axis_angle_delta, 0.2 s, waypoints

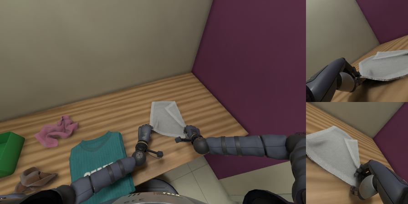R 432 -208 22, 10 5 -99, 99 -13 9, 28, tips 15 26 124, 21 68 125, 4 68 125, -13 69 122, -27 71 109. L 470 13 39, 60 -20 -78, -79 2 -61, 0, tips 17 -39 124, 22 -52 126, 3 -45 124, -12 -47 122, -28 -48 109. Base. Head 0 52. Camera 126 0 752, 62 0 -78, 0 -100 0

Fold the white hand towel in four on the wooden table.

right position: 0.0 -0.6 0.1; thumb: 0.0 0.0 0.0; index: 0.0 0.0 0.0; middle: 0.0 0.0 0.0; ring: 0.0 0.0 0.0; little: 0.0 0.0 0.0
left position: 0.0 0.0 0.0; thumb: 0.4 -3.9 -2.3; index: -0.4 2.5 -1.3; middle: 0.3 0.8 -0.5; little: 0.0 0.0 0.0
base: 0.0 0.0 0.0
